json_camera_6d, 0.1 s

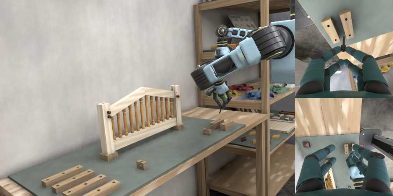R 438 -160 1608, 10 98 17, 69 6 -73, 40, tips 18 -28 131, 19 28 131, -19 28 131, -19 -28 130. L 415 29 1520, 34 81 48, -51 -27 82, 8, tips 18 10 131, 19 -14 131, -19 -6 130, -19 6 130. Base. Camera 485, -8 -98 -18
{"right": {"position": [0.438, -0.160, 1.608], "rotation": [0.722, -0.184, 0.667, 0.686, 0.056, -0.726], "gripper": 0.040, "thumb": [0.018, -0.028, 0.131], "index": [0.019, 0.028, 0.131], "middle": [-0.019, 0.028, 0.131], "ring": [-0.019, -0.028, 0.130]}, "left": {"position": [0.415, 0.029, 1.520], "rotation": [-0.793, 0.518, -0.320, -0.508, -0.273, 0.817], "gripper": 0.008, "thumb": [0.018, 0.010, 0.131], "index": [0.019, -0.014, 0.131], "middle": [-0.019, -0.006, 0.130], "ring": [-0.019, 0.006, 0.130]}, "base": [0.000, 0.000, 0.000]}

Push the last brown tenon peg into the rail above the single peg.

{"right": {"position": [0.438, -0.160, 1.608], "rotation": [0.721, -0.185, 0.667, 0.686, 0.056, -0.726], "gripper": 0.040, "thumb": [0.019, -0.028, 0.131], "index": [0.019, 0.028, 0.131], "middle": [-0.019, 0.028, 0.131], "ring": [-0.019, -0.028, 0.130]}, "left": {"position": [0.394, 0.024, 1.515], "rotation": [-0.892, 0.374, -0.253, -0.391, -0.358, 0.848], "gripper": 0.000, "thumb": [0.018, 0.003, 0.128], "index": [0.019, -0.001, 0.126], "middle": [-0.019, 0.005, 0.126], "ring": [-0.019, -0.004, 0.125]}, "base": [0.000, 0.000, 0.000]}
